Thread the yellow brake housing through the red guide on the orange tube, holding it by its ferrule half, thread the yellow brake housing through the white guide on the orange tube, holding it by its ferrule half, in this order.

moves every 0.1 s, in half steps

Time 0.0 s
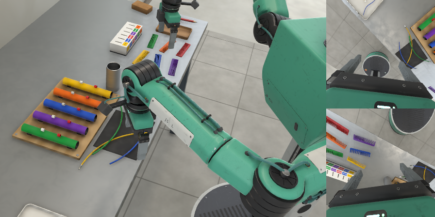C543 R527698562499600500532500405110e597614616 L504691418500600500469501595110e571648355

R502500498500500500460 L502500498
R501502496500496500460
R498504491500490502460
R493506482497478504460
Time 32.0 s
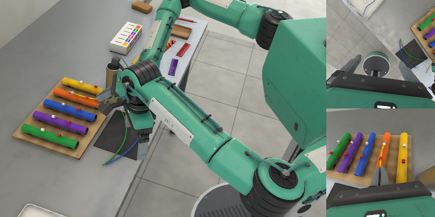C543 R467736511424566499499500600004e538662590 L504691418501600499469501595110e571648355

R492500500500506502500
R492500500500506502500
R492500500500506502500e490496488
R490500500500506502500
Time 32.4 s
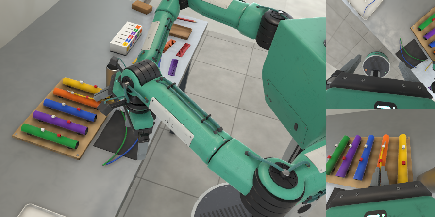C543 R465736511423564502503500600004e536662588 L504691418501600499469501595110e571647355

R490500500502508502500
R492500498502508502500
R492500498500506502500
R490500500500506502500
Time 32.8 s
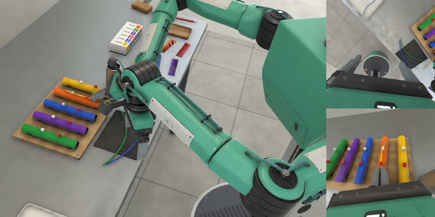C543 R462736511423563507509500600004e534663585 L504691418501600500469501595110e571647355

R490500500499506504500
R490500500501506504500
R492502498502506502500
R492500498500506502500
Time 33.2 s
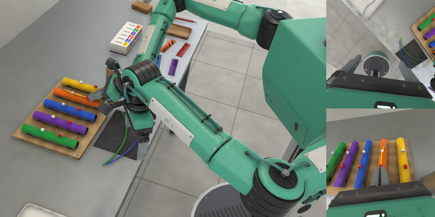C543 R460736511422561511514500599004e533663583 L504691418501600499469501595110e571647355

R496500499500504502500
hold
R500500498500500500500
hold
R500500498500500500522
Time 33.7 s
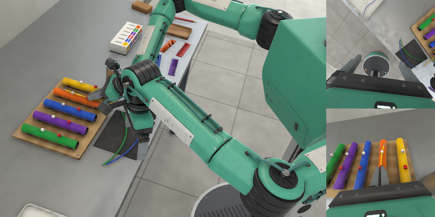C543 R459736511422561512515500599004e532664582 L504691418501600499469501595110e571647355

hold
hold
hold
hold
R504492499
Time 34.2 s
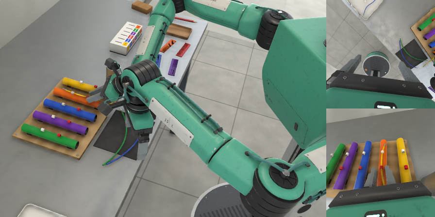C543 R459736511422561512515500599026e532664582 L504691418501600500469501595110e571647355

R509484498500498500500
R514472492500496500500
R521466486500492498500
R529468467500482498500
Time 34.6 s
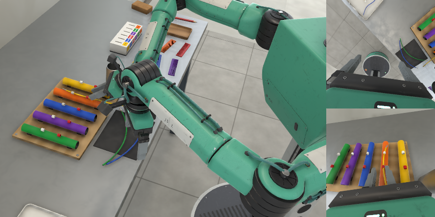C543 R462730509422562509511500599026e533661584 L504691418501600500469501595110e571647355

R534476452498472498500
R540482442499464496500
R540486439501462496500e501482504
R543492437501462496500
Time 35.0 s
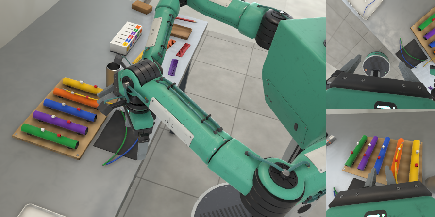C543 R470726496424564489485500599026e534659586 L504691418501600499469501595110e571648355

R543500437501462496500
R540508441501462496500
R542514441500460498500
R542518441500460498500
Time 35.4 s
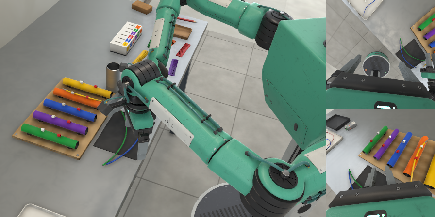C543 R478728484431565469459500591026e534658585 L504691418501600500469501595110e571648355

R542520443500462498500
R542520443501462496500
R542522443501462496500
R536526450500466498500
